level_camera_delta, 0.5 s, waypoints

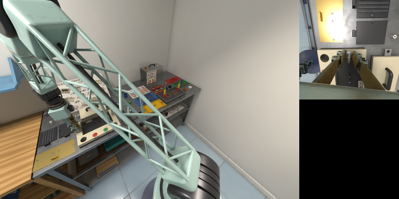R -571 665 452, 0 100 0, -43 0 90, 32. Base. Camera 743, 0 64 76, 100 0 0

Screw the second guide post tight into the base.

R500500500500470500483 B500500500
